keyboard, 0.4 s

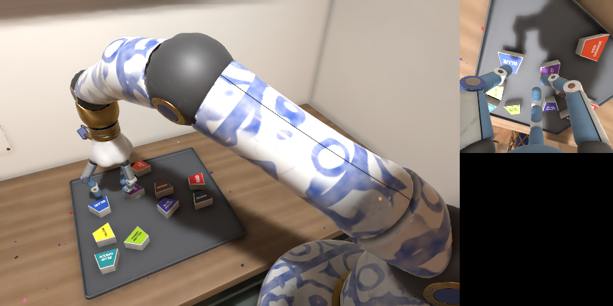R -246 520 514, 1 100 0, 89 -1 45, 39, tips 0 -53 147, 13 8 146, -13 8 146. Base. Camera 1385, 2 63 78, 100 -3 0

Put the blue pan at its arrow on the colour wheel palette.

> a27 f5 s18 q2 x1
